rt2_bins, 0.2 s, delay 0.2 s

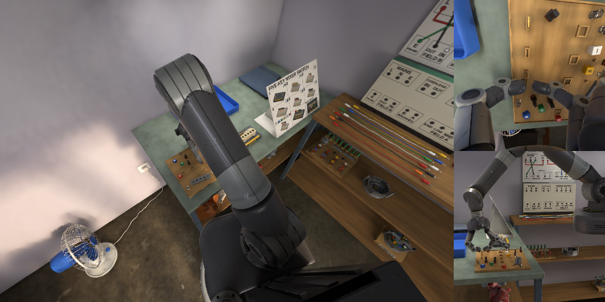R 616 123 50, -10 -3 -99, -94 -33 10, 9, tips 0 -17 158, 30 122 160, 0 15 160, -30 125 157. Camera 20 134 829, 54 -18 -82, -31 -95 0

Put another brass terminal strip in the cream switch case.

0 128 128 124 128 128 128 240 128 128 128 128 128 128 128 128 128 128 128 128
